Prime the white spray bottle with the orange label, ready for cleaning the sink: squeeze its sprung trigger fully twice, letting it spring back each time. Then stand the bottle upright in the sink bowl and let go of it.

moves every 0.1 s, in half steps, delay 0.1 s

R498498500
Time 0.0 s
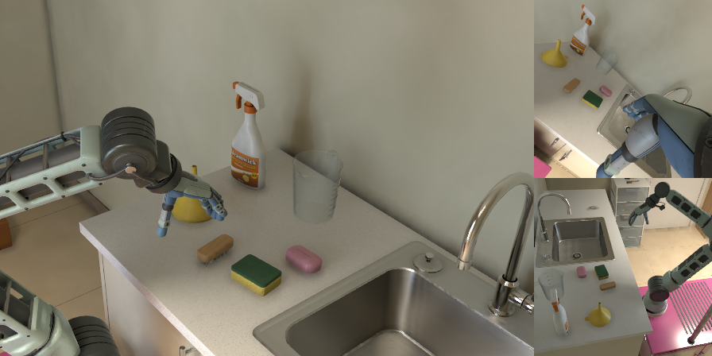C531 R473671496500600499577501564081t513490603i518589604m503590605r489590602l476588586e363671475

Rt500499500i500502500
Rt500493497i500508496m500505498r500502499
Rt500486492i500514492m500511493r500508496l500504497
Rt499483489i500518488m500516489r500512493l499510493
Rt500486489i500516488m500516489r500518487l498515486
Rt500491492i500511490m500512491l498513488
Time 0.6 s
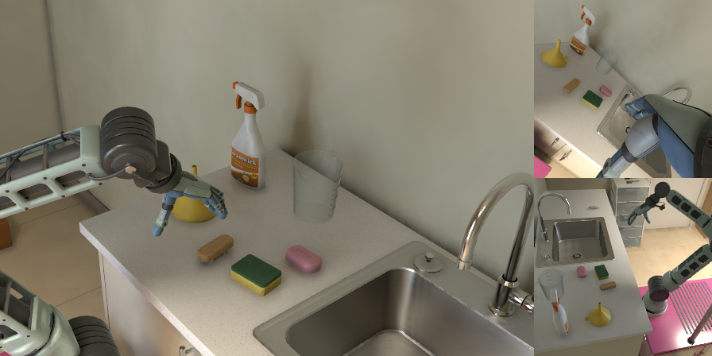C531 R473671496500600499577501564081t512475595i518602598m503602597r489599597l476592583e363671475

Rm500506495
Rr500504497
Ri500499501m500499501r500500501
R509500518500506500500t500507506i500495504m500495504r500495504l501497503
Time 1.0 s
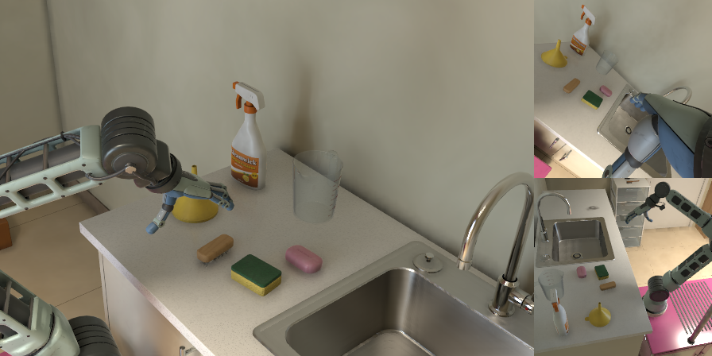C531 R473671496500600499577501564081t512469589i518610590m503610591r489611588l475601574e363671475

R526500543500516500500t500510508
R540498567500524500500i500495504m500495504r500494504l501497503
R547498583500528500500t500501501i500495504m500495504r500495504
R552500593500532500500t500498499i500495504m500495504r500496503
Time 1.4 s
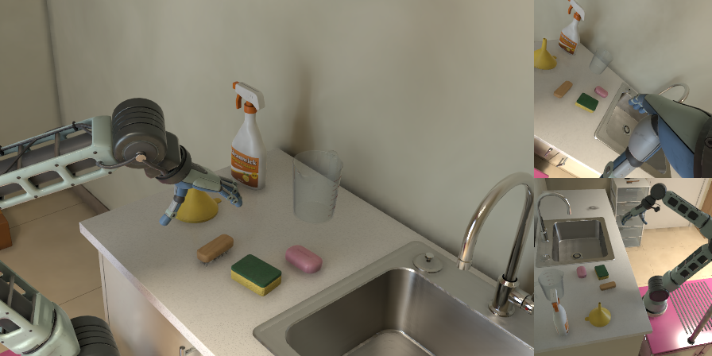C531 R480671506499600499585501553081t512478596i518604595m503605595r489605593l476597579e366666485

R551500595500534500500t500499499i500497502
R549498597500534500500t500502501
R549498599500534498500i500498501m500499500
R547498599500534498500t500507503i500495502m500497501
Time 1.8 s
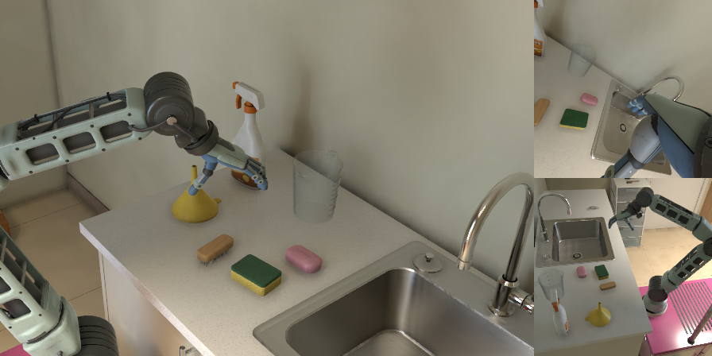C531 R491671528499600499595501530081t513477596i518600597m503601599r489602595l476597579e374660499

R543498598502532500500t500501501i501500500m501500500
R543500600502534500500i500502499m500501500
R538500601500534498500i500503499
R534498603500534498500
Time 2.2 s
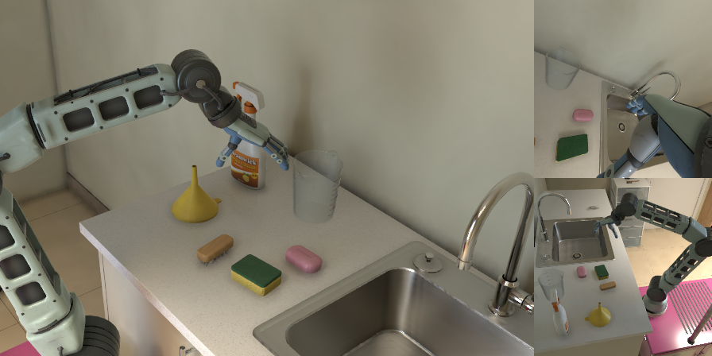C531 R501671549499600499600501505081t513479598i518600598m504600599r489602595l476597579e385655510

R529498606502534500500
R525498605502534500500
R519500606500534500500
R511502609502534500500
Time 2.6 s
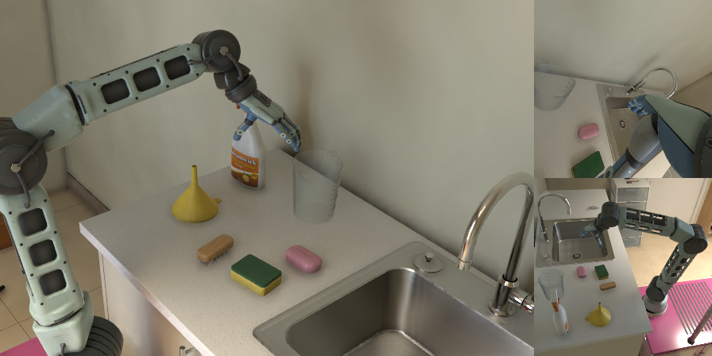C531 R508671572499600499598501479081t512479598i518600598m503601599r489602595l476597579e404652517

R499500609505534497500
R486498601508532491500
R475498591512530486500
R462500583517526481500
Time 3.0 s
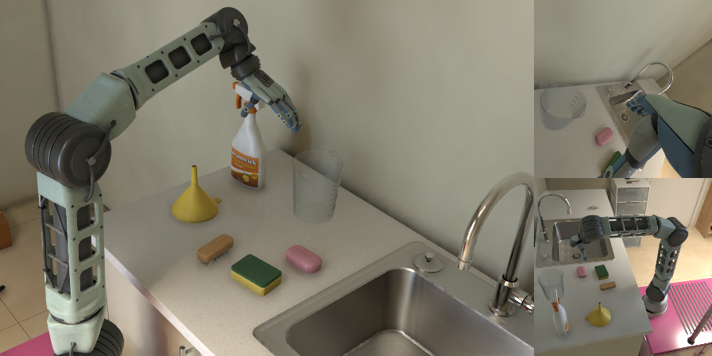C531 R507671595504600503590497456081t512479598i518600598m503601599r489601595l476597579e428651519

R457500568520522477500
R452500557521518473500
R449500553523514471500
R449498551523508471500
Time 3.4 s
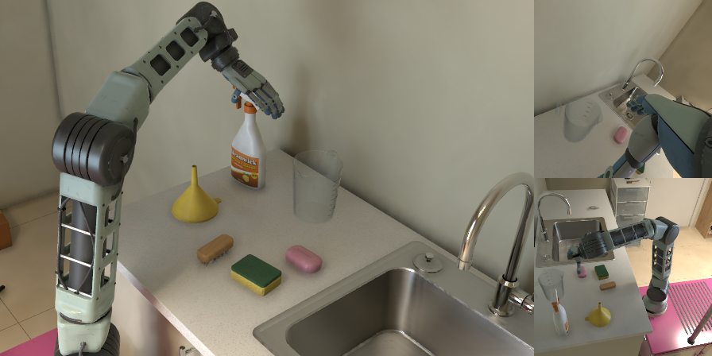C531 R499671611524596515580489442081t512479598i518600598m503601599r489601595l476597579e429651521

R447500552521506469500
R449502553521504469500
R451502555521502469500e513502510
R457506554519500469500e530504517
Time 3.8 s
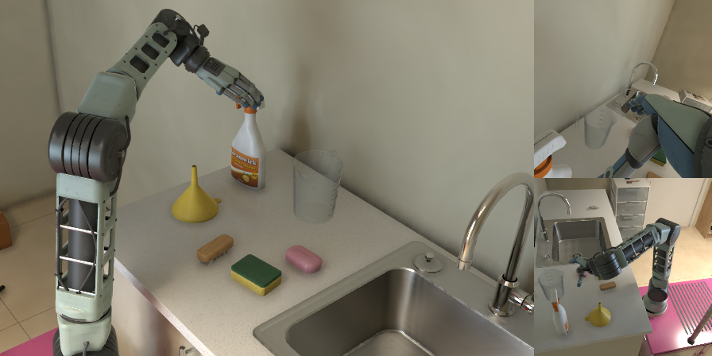C531 R489671623546584529575481436081t512479598i518600598m503601599r489601595l476597579e429652523

R462514559520500467500
R475520557519500469500
R489526553519500473500
R503528543516500476500
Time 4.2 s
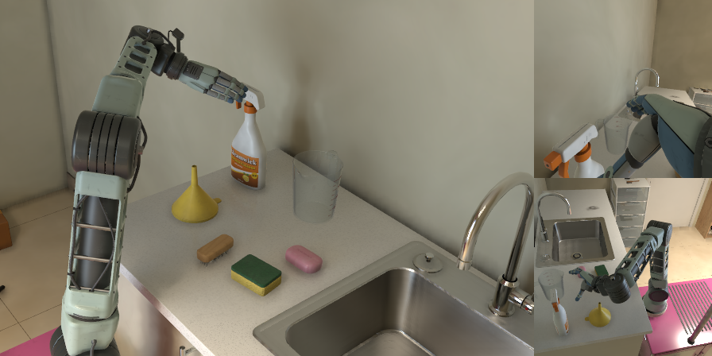C531 R483674636564566540569473433081t512479598i518600598m503601599r489601595l476597579e439654530

R515528533514500478500
R519524523511500482500
R518520515508500485500
R513514508506500489500
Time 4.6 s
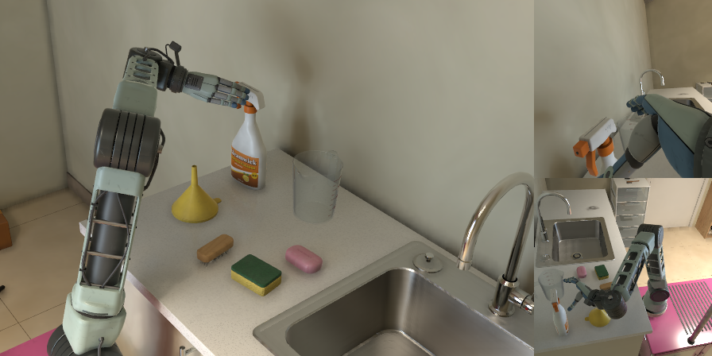C531 R486680643573551546565470430081t512479598i518600598m503601599r489601595l476597579e444656536

R506504503
hold
hold
hold
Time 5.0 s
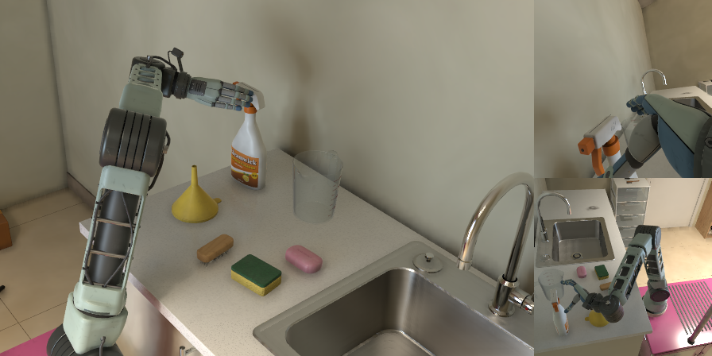C531 R487681644574548547564469430081t512479598i518600598m503601599r489601595l476597579e445656536

R498498498
hold
R499496496
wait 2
R500500498i500498501m500499501l500499501
R514508500t500502501m500499500r500498502
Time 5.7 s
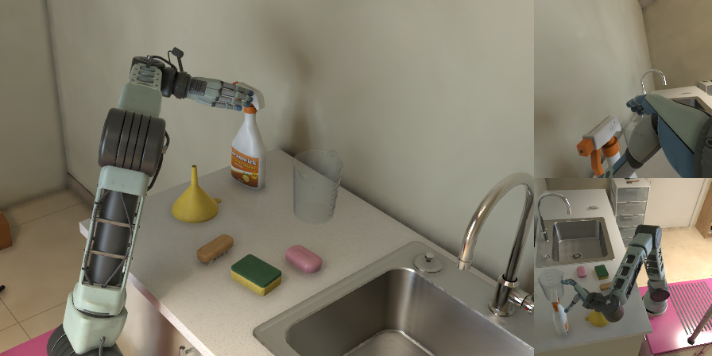C531 R488681644574548547564469430081t512479598i518600598m503601599r489601595l476597579e445656536

R532516505t500507503i500496502m500498501
R537520510t500502500i500499500m500499500e529510511
R530518513500498500500t500505502i500497501m500498501e530512513
R524514514t500508503i500496502m500497501
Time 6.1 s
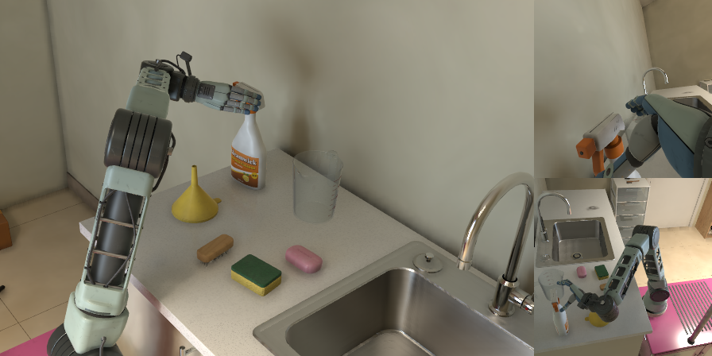C531 R494685645574548547564469430081t513483599i518597599m503599599r490600597l476596580e450658538

R518510511t500510504i500495502m500496501
R509506506r500494503l500495504
Rt500493497i500504498m500502500r500499500l500499500
Rt499489496l500501499
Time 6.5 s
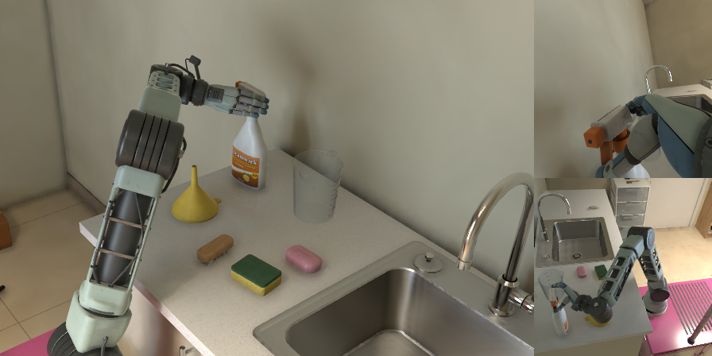C531 R497687648574548547565469430081t513489602i518592601m503595600r490597598l476594581e452659540

Rt499491496i500501500m500499502r500496502l500494504
Ri500492506m500489505r500488504l500490507
Rm500488505
Ri500491505m500488503r500490502l500491505
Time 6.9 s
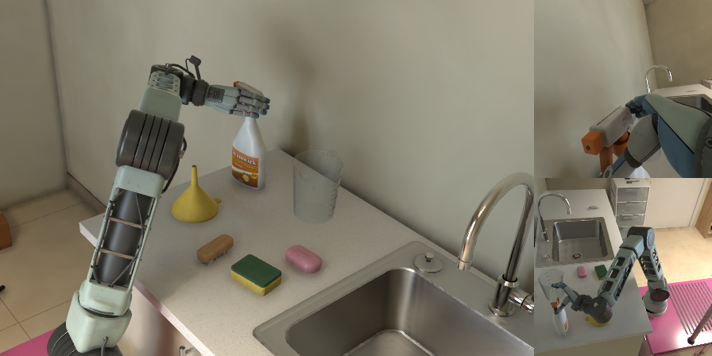C531 R498687648574548547565469430081t512480598i518592602m503592604r490590601l476588586e452659540

Ri500490502m500489501r500489501l501493504
Ri500491501m500488500r500488500l501491504
R498498500t500502501i500497501m500501500r500497500l500499501
Rt500512505i500496502m500501500
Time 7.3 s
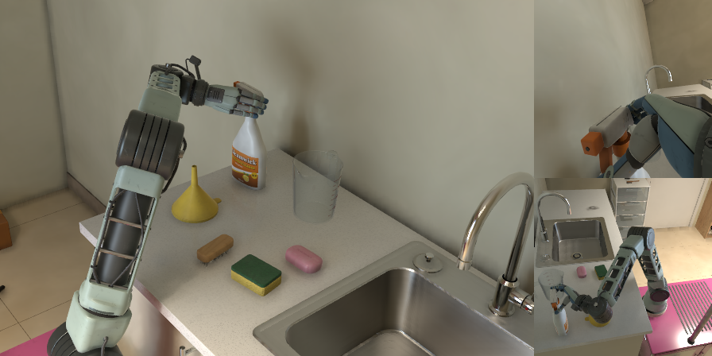C531 R498687647574548547565469430081t512479597i518581605m503579605r490576602l477577591e452659540

Rt501525507i500489502m500497500
Rt501533507i499478503m500492500
Ri499476502m500492500
Rt501532504i499470498m500482498r500495500l500497501
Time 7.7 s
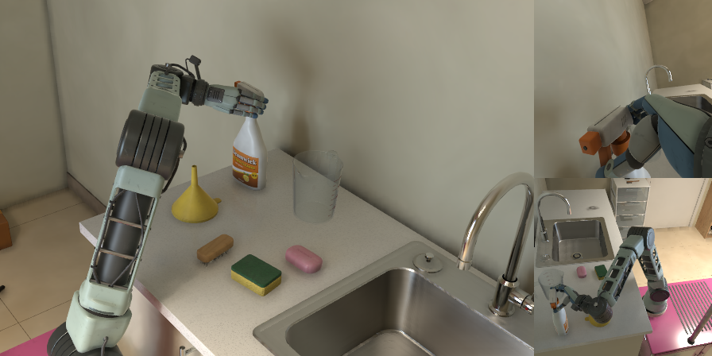C531 R498687648574548547565469430077t512491603i518582606m503579605r490580602l477579590e452659540

Rt502534503i499470497m500482498r500490500l500492502
Rt503535502i499475496r500490500l500492501
Ri499477497
Rt501527504i499483499m500489499r500498500l500501499
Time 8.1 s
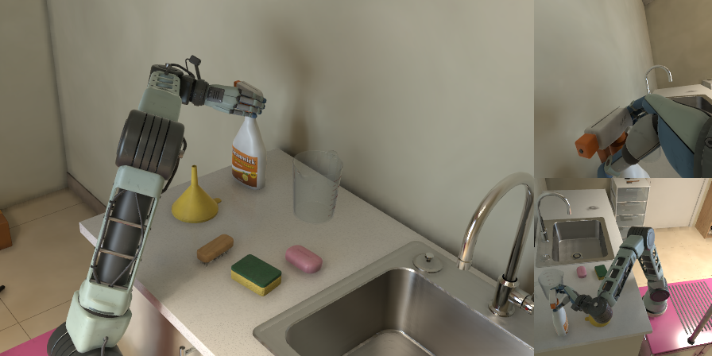C531 R498687648574548547565469430072t512491604i518576606m503576605r490570602l477570593e452659540

Rt500509502i500494501m500496500r500502500l501500501
Rt500499500i500500501m500501500r500504500l500501501
Rt500499500i500501501m500501500r500506500l501500500
Rt498501500i500501501m500501500r500506500l500504499
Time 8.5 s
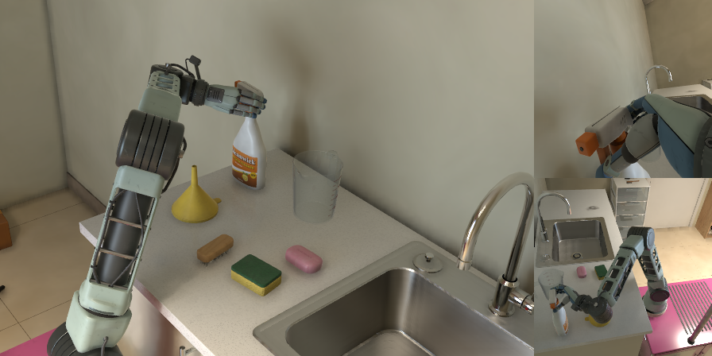C531 R497687648574548547565469430081t515485602i518580606m503579605r489572602l477571593e452659540

R498498498500500498500t496502501i500500501m500501500r500506500l500506498
Rt496496496i500510496m500515497r500517498l499518492
Rt496493495i500513494m500520495r500518497l499520490
R500500500t496494495i500514493m500516496r500515496
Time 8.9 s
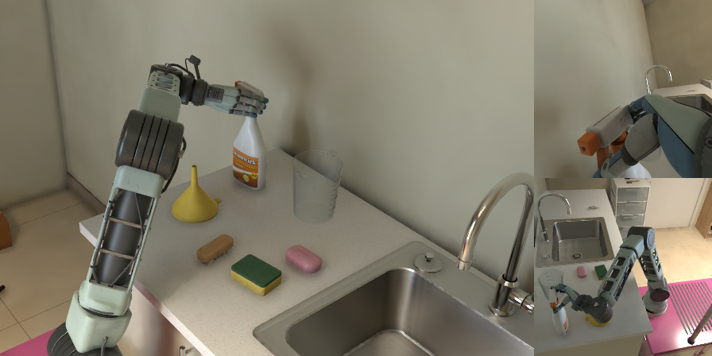C531 R497687647574548548565469430081t513481600i518589604m503588605r489585602l477580590e452659539

Rt499498498i500513492m500505498r500508497
Rt501504502i500511492
Rt502503502i500497501m500493503r500498502l500494504
Rt501509506i500491505m500486504r500490504l500487508
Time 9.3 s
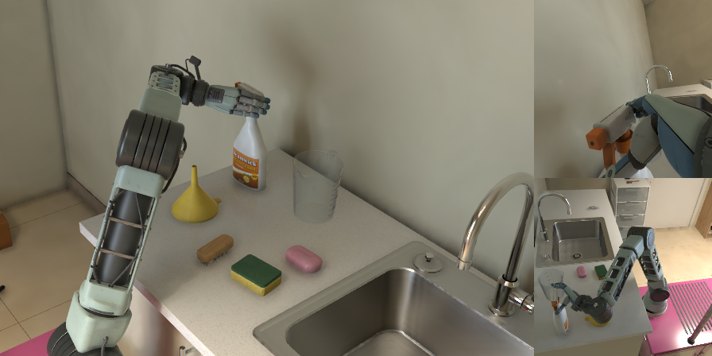C531 R498687648574548547565469430081t512479598i518601599m503597602r489596598l477593582e452659540

Rt501510505i500490505r500489504
Rt500510505m500488502r500489502l500491504
Rt500512503m500488500r500488500
Rt500507502i499493503m500499500r500497500l500502499
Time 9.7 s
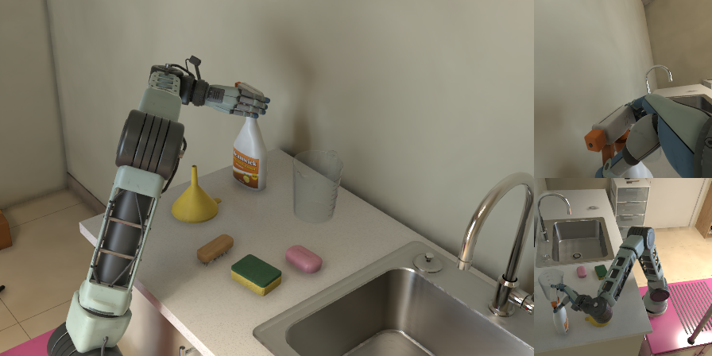C531 R498687648574548547565469430081t513487602i518594602m503584605r489584602l477579590e452659540

Rt500522504i499486504m500496500
Rt499537505i499479505m501492500r500503500
Rt499540503i499478505m501489500r500497500
Rt500536501i499477504m501484499r500495501l500499501
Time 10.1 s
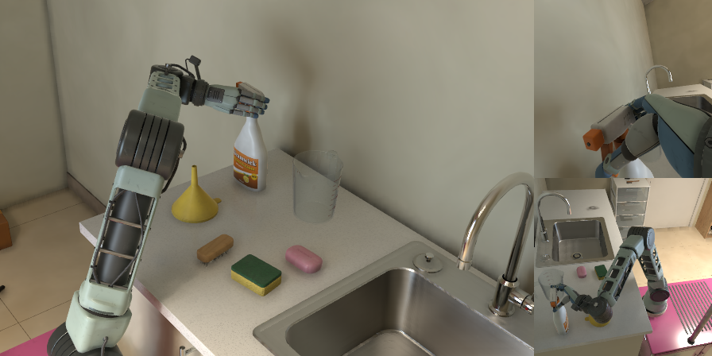C531 R498687648574548547565469430078t512495605i518588604m503584605r489582602l476582589e452659540

Rt502534500i499477503m500481499r500495501l500496502
Ri498479502r500495500
Rt502534500i498481502
Rt501526501i498487502m500488500r500498500
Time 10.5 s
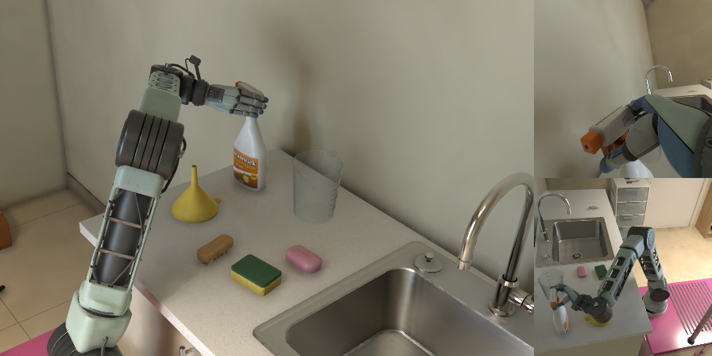C531 R498687647574548547565469430071t512498605i519582606m503581605r489576603l476578590e452659539

Rt500509501i500496501m500496500r500501500l500501500
Rt500499500i500501500m500501500r500503500l500502499
Rt499499500i500501500m500502500r500504500l500504498
Rt497501500i500501500m500503500r500504500l500505498
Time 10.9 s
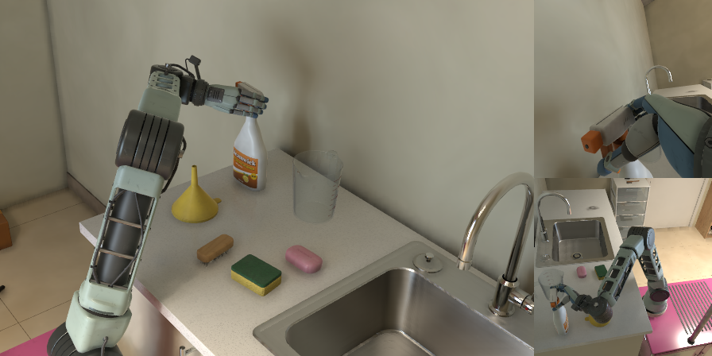C531 R497687648574548548565469430081t516491604i519586605m503583605r489578602l477578591e452659540

Rt496502500i500501500m500503500l499506497
Rt495492496i499509495m501513496r501516496l500514492
Rt497487493i499512493m501514495r501518495l500515490
Rt497486492i498511493m500512495r501514496
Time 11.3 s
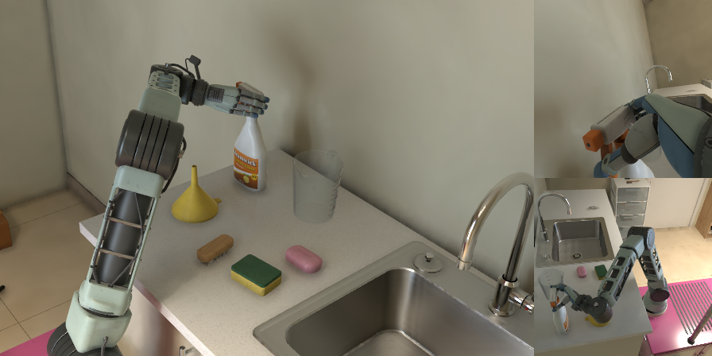C531 R498687648574548548565469430081t514487602i519593602m503591604r489588601l477587586e452659540

Rt499495496i498508494m500505497r500507497
R494496497t499498499i499502499m500503498r500504497l499505496
R484486489i500499501l499503497
R473478481498496502500m500501499
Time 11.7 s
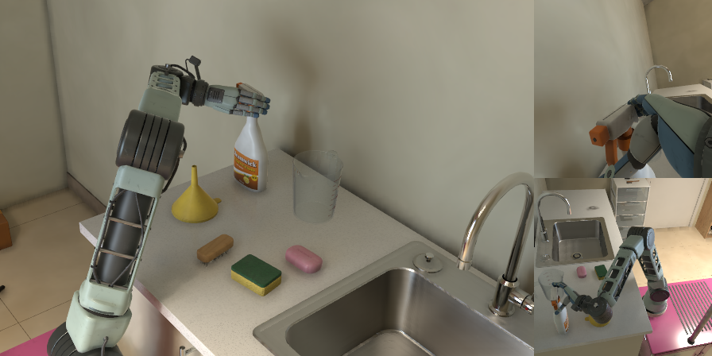C531 R497687647574548547565469430081t512479597i517603596m504600599r490599597l477596580e451659539

R475478482491488503500t501500500l500501499
R486484488483480505500
R491484491479476507500i500499500
R489482490477474506500
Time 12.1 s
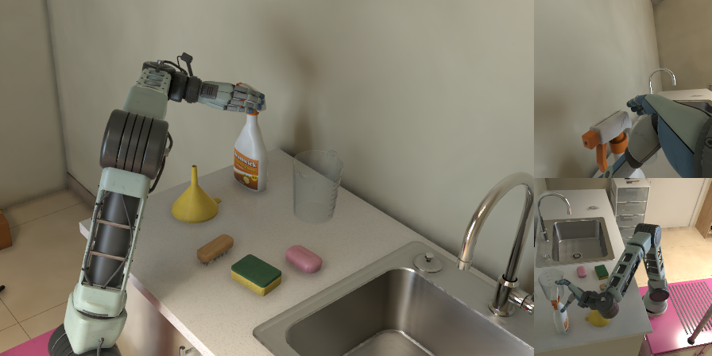C531 R493684645567554550573465441081t513478597i518601598m504601599r490601596l476598578e442655530

R489482490477472506500
R491480492477472506500
R493478493477472506500
R493478495477472506500t499502501i500497502m500496503r500497503l500496503
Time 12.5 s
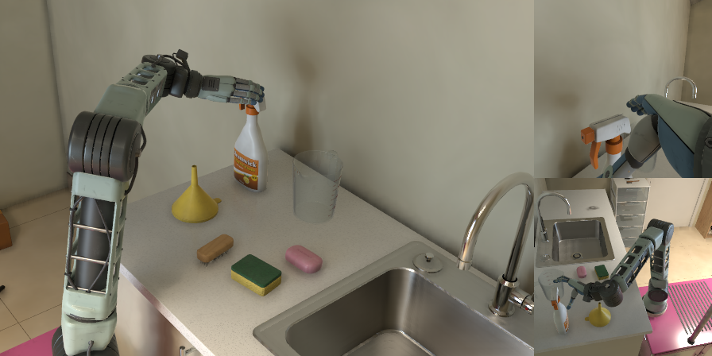C531 R491681643554567552584460464081t513478597i518600597m504601599r490601596l476598578e430652522

R493478495479472507500t499512506i500489507m500488507r500489507l500490508
R497478495479472507500m500488506r500488506l500490508
R498476498477472506500t500510505i500488506m500487504r500486504l500490507
R500476498477474506500t500508503i500486503m500488501r500487501l501490506
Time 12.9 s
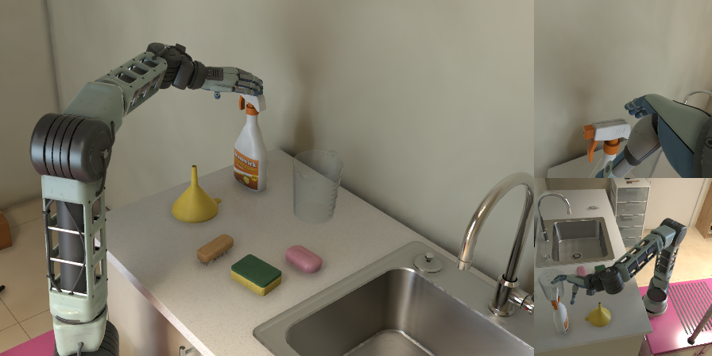C531 R490677642539578549591461489081t512488602i518591603m504590605r490590602l476589585e419651519

R500478498477474504500t500511501i500488501m500487500r500487500l501492504
R500478500477472504500t500510501i500489500m500489500r500490500l501491504
R504480503477472506500t501511500i500498499m500495500r500495500l500498501
R505480505477472506500t500504500i500497500m500497500r500497500l500497501
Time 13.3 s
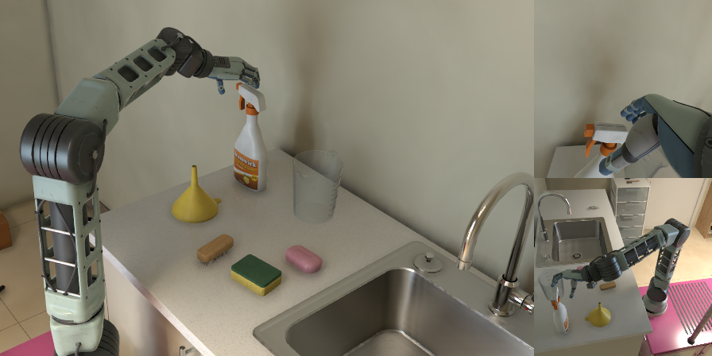C531 R489673643526587541593465515064t512500605i517576605m504576605r490576602l477578590e420651519

R507482505477472506500t500504500l500498501
R511484506475472506500t500506500i500495500m500497500
R513488506475472506500t500502500i500499500m500499500
R513492508477472506500t500507500i500496500m500498500
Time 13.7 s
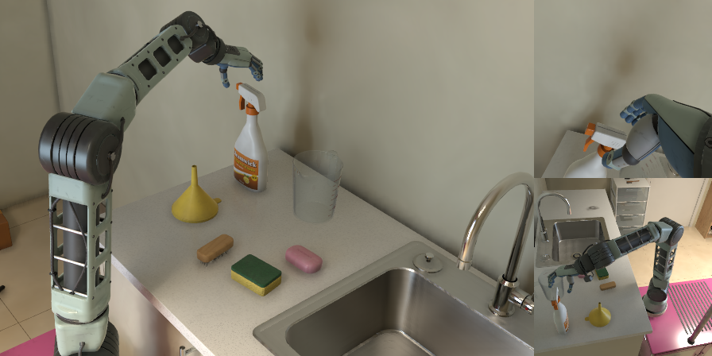C531 R492670644514595528588475539055t513506605i517573605m504573605r490574602l477576591e430651521

R515494510477472506500t500499500i500501500m500501500e580514517
R514496512477474506500
R515498510479474507500
R512498512479474505500t500498500
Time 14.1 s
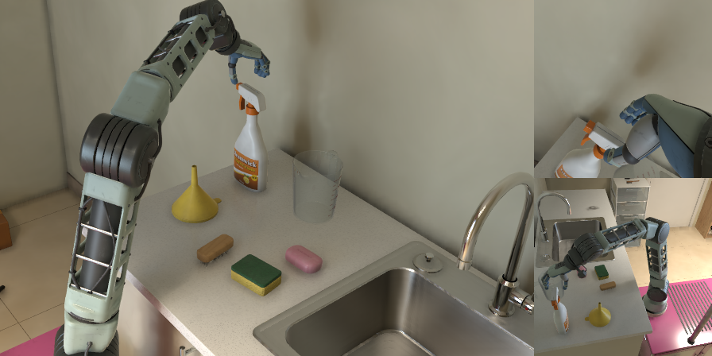C531 R494669646505599513579488560054t512506605i517573605m504574605r490574602l477576591e447655526

R511500510481478505500
R509502508483482505500
R506500503489490502500
hold
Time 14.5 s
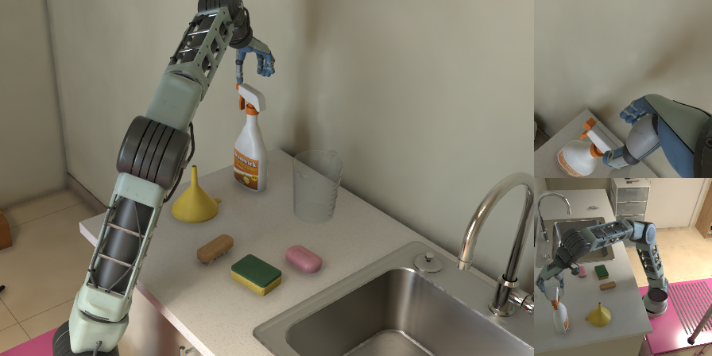C531 R497669647500600500569500573056t512505605i517573605m504574605r490574602l477576591e457659532

hold
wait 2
R496496499
R494496499
hold
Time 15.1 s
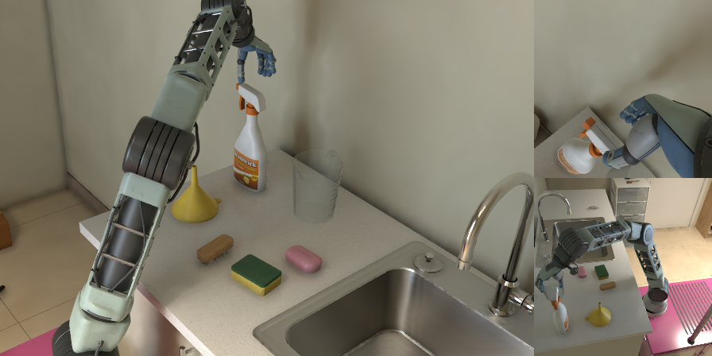C531 R497669648500600500569500573056t512505605i517573605m504574605r490574602l477576591e457659532

hold
hold
R501516494500506500500
R504536488500512500500
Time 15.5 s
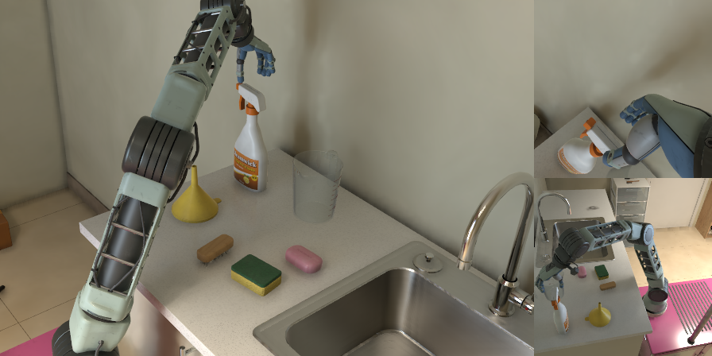C531 R497671647500600500570500572056t512505605i517573605m504574605r490574602l477576591e456659531

R504542488500514500500
R502540490500512500500t500503500i500496500m500496500r500496500l500496500
R499536494502508500500t500504500i500495500m500495500r500495500l500495500
R498528498r500495500
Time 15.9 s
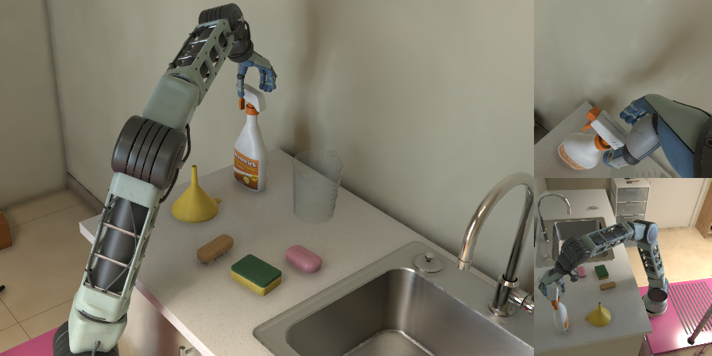C531 R498680645500600500576500565051t512507605i517571605m504571605r490571602l477572592e453657528

R498514498t500504500i500495500m500495500r500495500l500496500
Rt500504500
Rt500504500
Rt500507500i500496500m500498500r500494500l500494500
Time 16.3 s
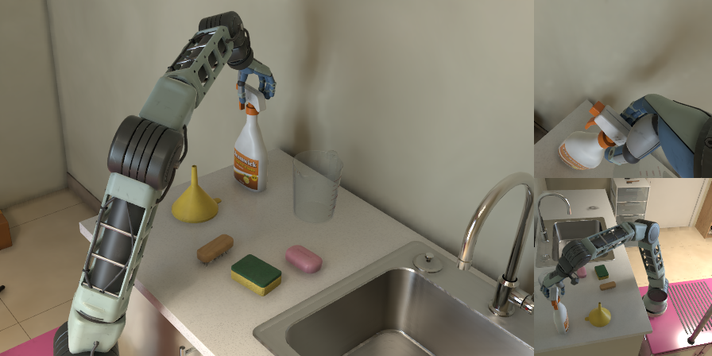C531 R498682645500600500576500565042t513512605i517566605m504566605r490566602l477568592e452656528

Rt500502500m500497500r500497500l500497500
Rt500509500i500489500m500489500r500489500l500490500
Rt500511500i500488500m500488500r500488500l500489500
Rt500512500i500487500m500488500r500488500l500489500
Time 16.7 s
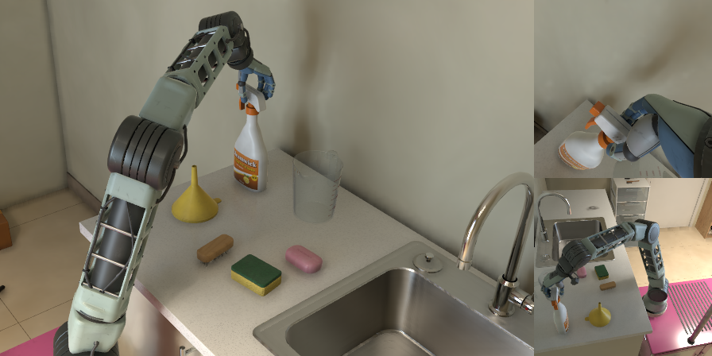C531 R498682645500600500576500565025t513520605i517557606m504558605r490557602l477559592e452656528

Rt500510500i500498500m500495500r500494500l500495500
Rt501514495i500494497m500499498r500497499l500498500
Rt503527489i500488495m500497497r500495498l500499500
Rt504533483i499482492m500493496r500494498
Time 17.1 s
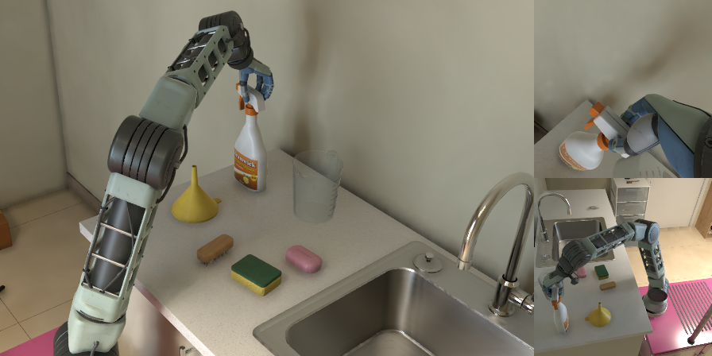C531 R498682645500600500576500565019t513523605i518555605m504555605r489554603l477553592e452657528

R496482499t503531485m500492497e510504502
R496466499t503532485i499479492m500489497r501494498l500497500
R498448498t501531485i501477491r501494498
R498438498m501490496
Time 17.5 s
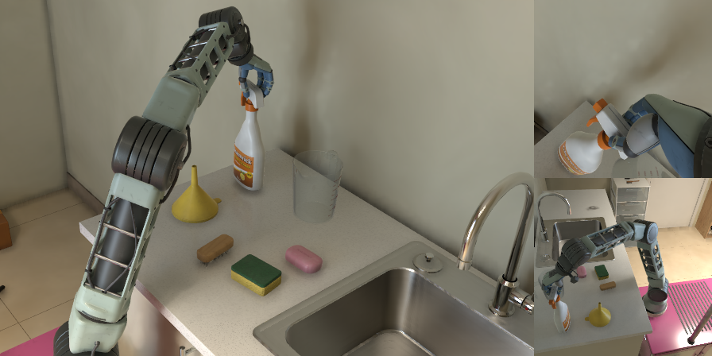C531 R498677645500600500576500565018t515525604i517556605m503554605r489552602l477551592e454657529

R498454498
Rt500533484i495481492
hold
Rt502535483i494483493m500492497
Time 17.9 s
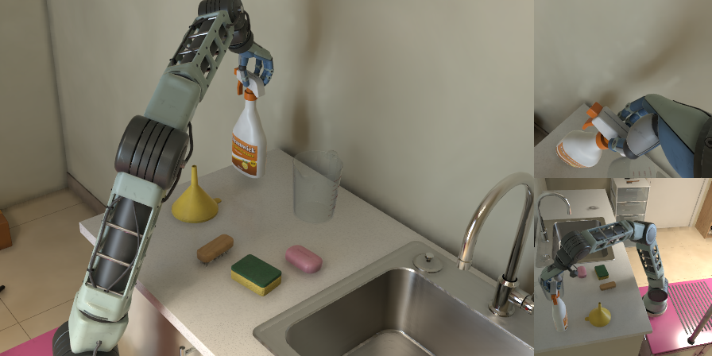C531 R498672645500600500576500565018t513523604i520553605m504553605r490553603l477550592e454658530

R499492494
R502488472
R506484448
R508480424
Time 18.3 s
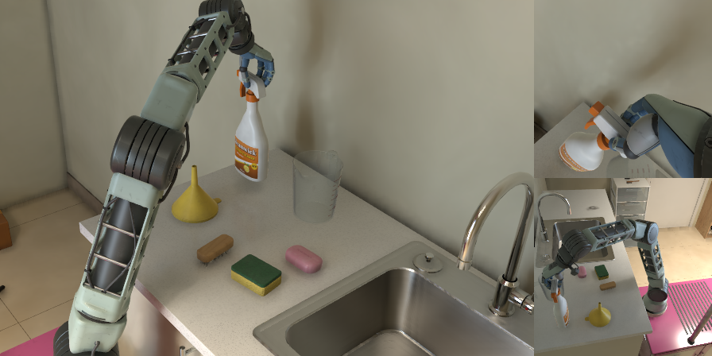C531 R499671640500600500576500565018t513523604i518554605m504554605r489553603l477550592e450656525

R510480411
R514480401
R517480395498500498500
R523482396t502533484i499480492m500491496e375492508
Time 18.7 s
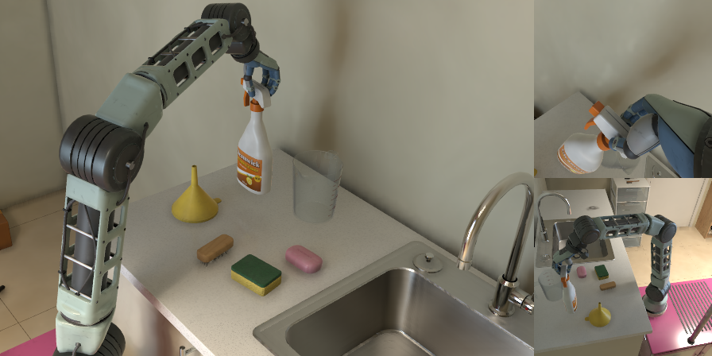C531 R503669619500600500576500565018t513523604i518554605m504554605r489553602l477550592e427651518

R529484397e405500513
R535486398e441502505
R541490399
R546494402
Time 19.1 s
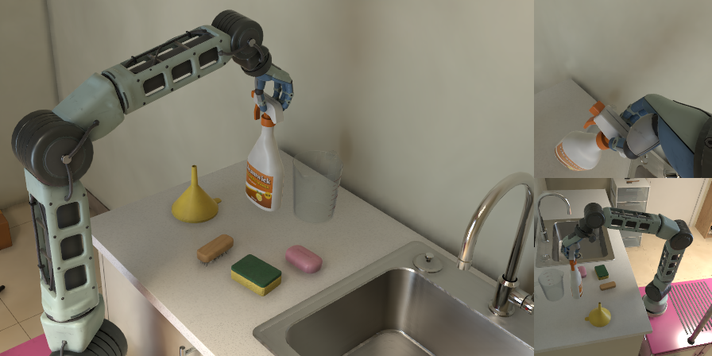C531 R511668597500600500576500565018t513523604i519554605m504554605r489553603l477550592e412651520

R550496401
R550494405
R550494407
R552496403
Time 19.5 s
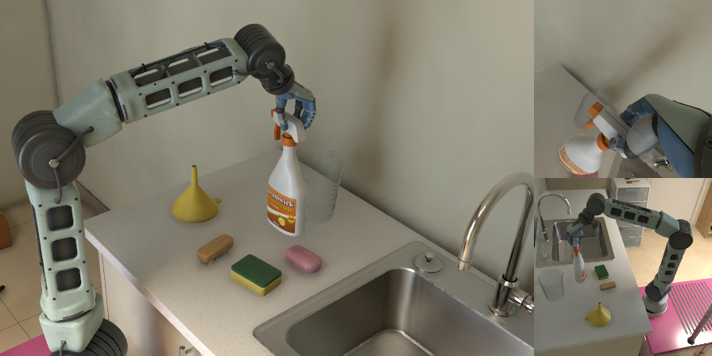C531 R522668576500600500576500565018t513523604i519554605m504554605r489553602l477550592e412651518

R550496405
R552496405
R552496405498502500500
R550496407
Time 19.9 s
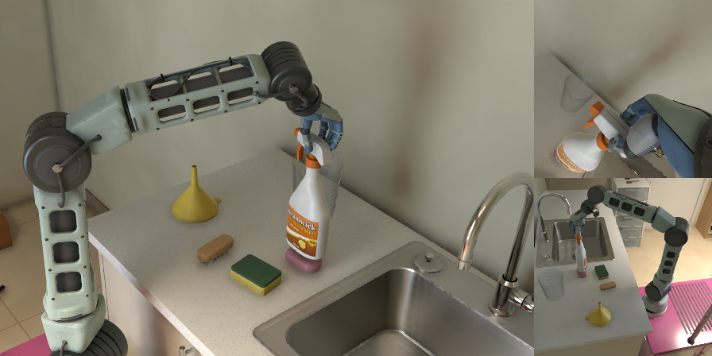C531 R534669555500600500577500564018t513523604i519554605m504554605r489553603l477550592e418650515

R548496406
R550496405
R552496403
R550494407t501533485r501493497
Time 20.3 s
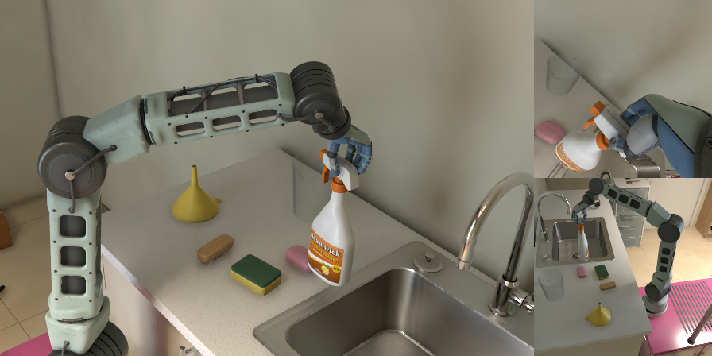C531 R545669535500600500577500564018t513523604i519554605m504554605r489553603l477550592e427651511

R550496407
R548500406
R547508410
R538536427500502498500
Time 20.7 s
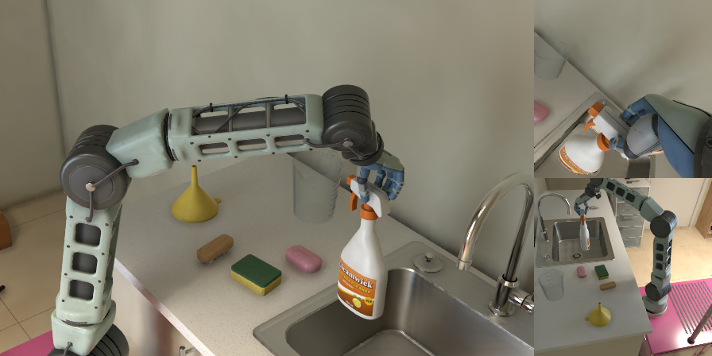C531 R557671515499600500577500564018t513523604i519554605m504554605r490553602l477550592e439652505

R526568450
R510588475
R501600492
R496598501
